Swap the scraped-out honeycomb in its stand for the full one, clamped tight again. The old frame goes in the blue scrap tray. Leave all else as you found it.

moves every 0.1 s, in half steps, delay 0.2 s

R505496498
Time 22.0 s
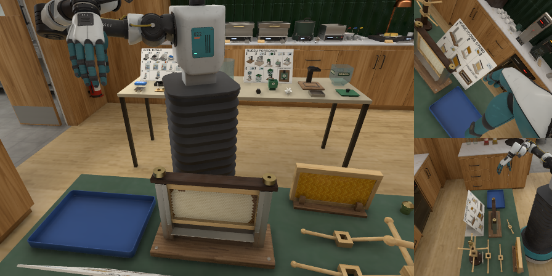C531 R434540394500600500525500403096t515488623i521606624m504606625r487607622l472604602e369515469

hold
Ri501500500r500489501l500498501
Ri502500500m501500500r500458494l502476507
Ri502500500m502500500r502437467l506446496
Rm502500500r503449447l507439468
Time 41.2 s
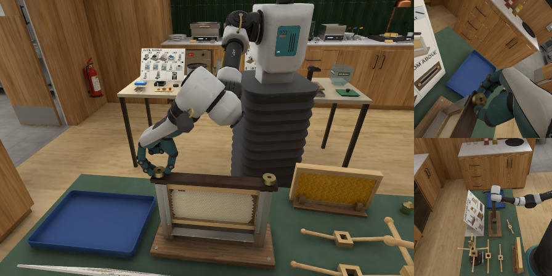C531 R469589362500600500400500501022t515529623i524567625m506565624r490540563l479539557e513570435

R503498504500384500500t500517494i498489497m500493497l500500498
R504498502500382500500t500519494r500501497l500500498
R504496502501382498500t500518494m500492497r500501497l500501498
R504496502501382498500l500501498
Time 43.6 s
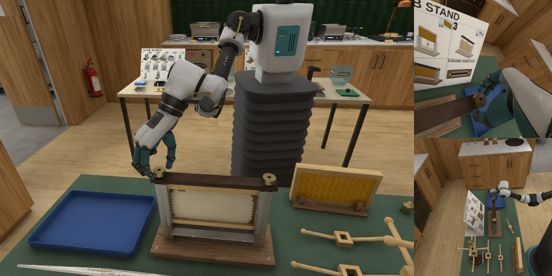C531 R469589362501600499417500444033t515523624i524570625m506572625r491540565l479539559e503579446

R505496503502570501500t501502499i499497499
R503496504502526501500t502511497i499492498m500496498r500500498l500500498
R503496504500470500500t503519494i499487496m500491496r500500497
R502496505500426500500t502516495i499490497m500492497l501500497
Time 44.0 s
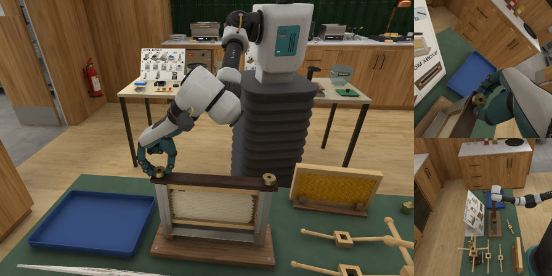C531 R469589362500600500400500509025t514527625i524568626m506567625r491540566l479539560e514568433

R502496505500400500500t502515496r500500497
R503494504500390500500t501516496i498489498r500500497l501501497
R504494502500386500500t500518495i498488497m500493498
R504496502500382500500t500520493i498486496m500491497r499500497l500500498
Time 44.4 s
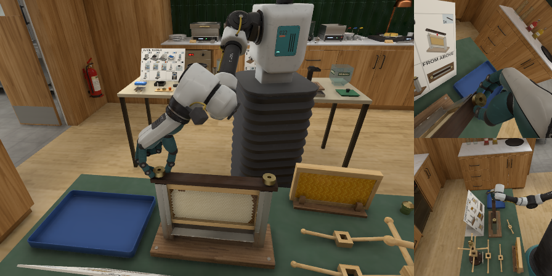C531 R469589362500600500405500468022t516529624i525567625m506565624r491540563l479539557e509576441

R504496502501382498500t500521493l500500498
R504496505499382497500r500501497l500500498
R504496505499386497500i497486496m499490496l500501498
R504496505499394497500
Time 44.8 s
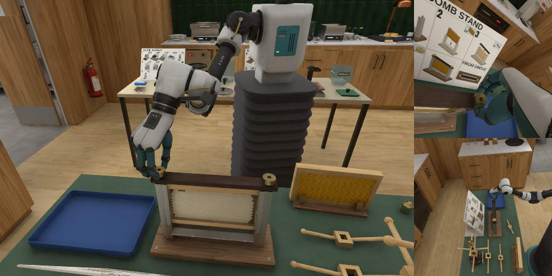C531 R469589362499600501450500414021t515530624i525567626m506565625r490540560l479540554e491579453

R505494503500400496500r499501498l500501499
R503494504502402496500
R503496504501408498500
R504494505499434497500t504520493m501489496r500502499l500501499
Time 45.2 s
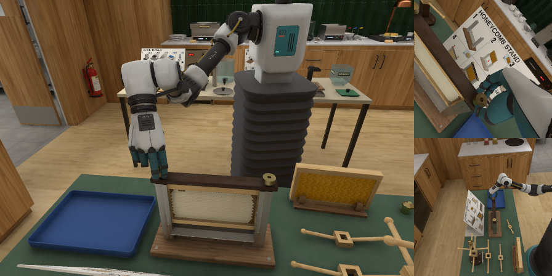C531 R469589362499600500527501404021t514530624i524566626m505566625r491541557l479541552e479570455

R506494505
R505494507500494500500
R505494507
R504494505500500500500
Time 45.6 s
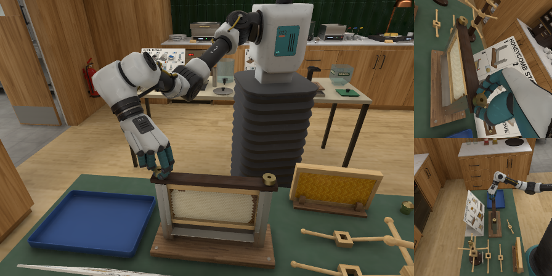C531 R469589362500600500573500431021t514529624i524566626m506565625r490543556l478542551e481561446

hold
hold
hold
Ri498488496m500491496
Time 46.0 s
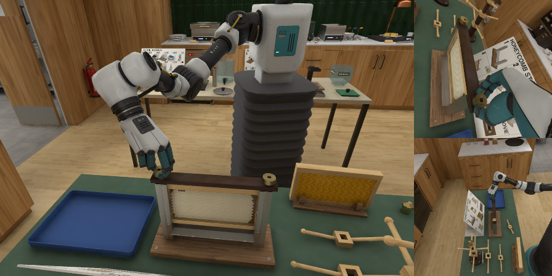C531 R469589362499600500573500432021t514529624i524565626m506565625r490543556l478542551e481561446

Rt502510497i499494498m500496498
R505496507501504498500t500499500i500501500m500501500
R503496506503536499500t500498500i500502500m500502500
R503496506502570501500t500496500i500504500m500504500
R503496506500592500500t501492500i500508500m500508500r500498502l500499502
R503496504498598499500t501493500m500508500r500499504l500499503
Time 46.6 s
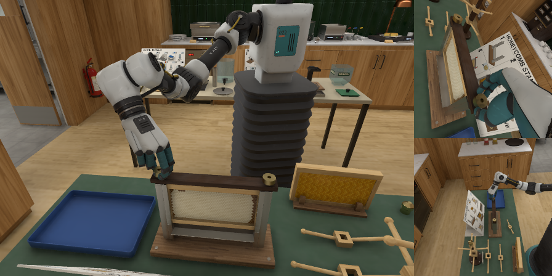C531 R469589362500600501567501426025t513527624i524567626m506567625r490543556l478542551e480563448

R502496501500602500500t501496500i500504500r500498507l501498506
R505498498500608500500m500501500l500499504
R505498498499614502500m500498500r500500504
R504498500501616503500r500500502l500500502
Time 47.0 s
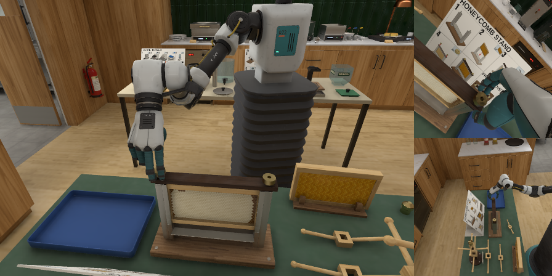C531 R469589363500600501495501400040t514520624i524574626m506576625r490541561l478540555e481574457

R504496500502616501500t501505500i500495500m500495500r500499503l501499503
R504496502502616501500m500495500
R504496502501614503500i499497500m500499500
R504496502504612502500t500499500i500498500m500499500
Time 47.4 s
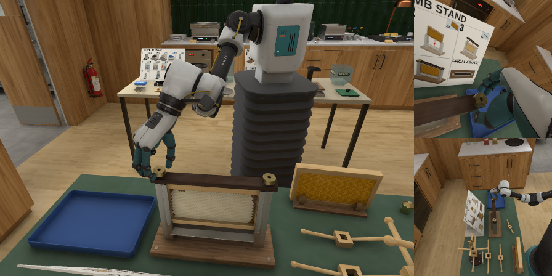C531 R469589362501600500423501437035t515522624i524572626m506572625r490540565l478539559e499580449

R504496502504600502500t500508500i500494500m500495500
R505494503502566501500m500495500
R505496503502520501500t500504500i500494500m500495500
R503496504500466500500t500497500i499498499m500495500
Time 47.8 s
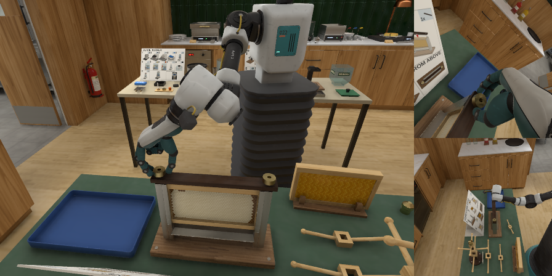C531 R469589362500600500400500506026t515526624i524567626m506568625r490540566l479539559e513570435

R502496505500424500500t501507498i499494498m500497499
R503496504500400500500t501517495i498490497m500495497r500500497l500501498
R504496502500388500500t502521494i498488497m500495497l501500497
R504496502500384500500t501516496i498489497r500500497l501501497
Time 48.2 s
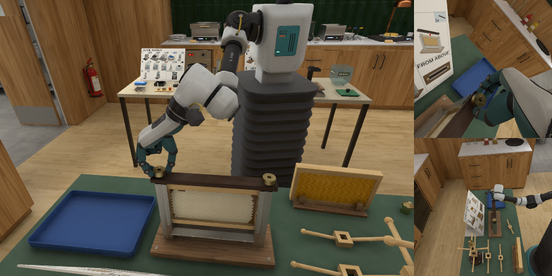C531 R469589362500600500403500476023t515528624i524567626m506564625r490540566l479539559e511573438

R504494502500384500500i499488497r500500497l501501498
R504494500501384498500r500500497l500500498
R505496503499382497500t503517495i498486497m500493498r500500497l500500498
R505496503499388497500t504520494i498486496m500492497r500500497l500500498
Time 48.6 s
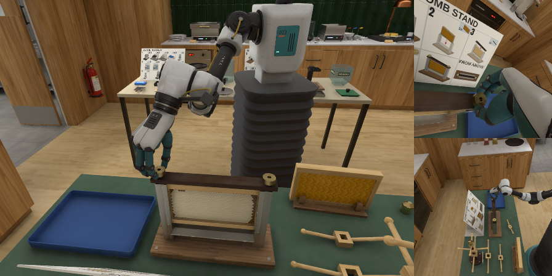C531 R469589362499600501453500412021t514530624i524567626m506565625r490540562l479540556e495580451

R507494504499394497500t505521493i498485496m500491497l500501498
R507496504499400497500i498484495r500501498l500501498
R507496504502406496500i497485495r500501498l500501498
R506496505502410496500t505517495i498488496m500493497
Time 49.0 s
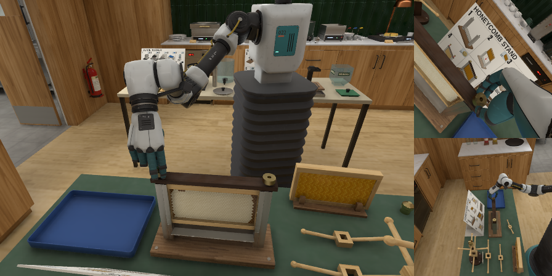C531 R468589362499600500529501404021t512530624i525567626m506565625r490540559l479541553e479572456

R508494506501438498500t502507498i499496499m500497499r500500501l500500501
Rt500499500i501501500m500501500r500499501
R505496507503526499500t500498500i500504500m500504500
R503496506501568498500t501497500i500506500m500506500
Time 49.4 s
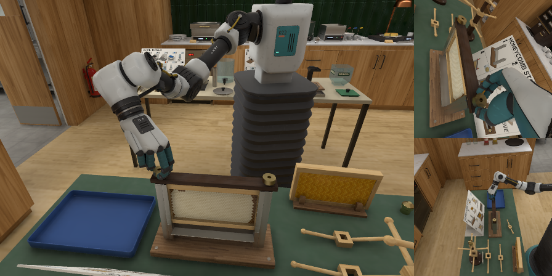C531 R469589361499600500573500432022t511528624i524566626m506565625r490541558l478541552e481562447

R503498506500590500500t503493500i500509500m500510500r500500503l501499502
R503498504500598500500t503493500i500505500m500507500r500500504l500499504
R502498501500602500500m501503500r500499503l500500503
R503498499500608500500t501499500r500500502l500500503
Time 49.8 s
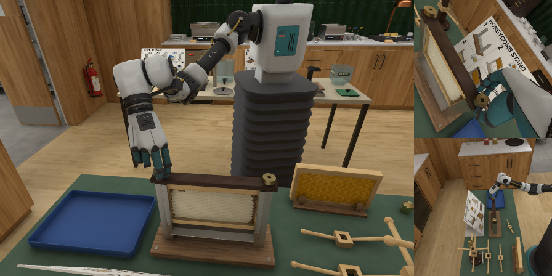C531 R469588362500600500534500406036t513522624i524574626m506573625r490540560l479540554e478569454

R504498500500614500500t501500500m500499500r500500502
R504498502502616501500r500500502
R504498502502616501500t501505500i499495499m500496500r500501503l501499502
R504498502504618502500
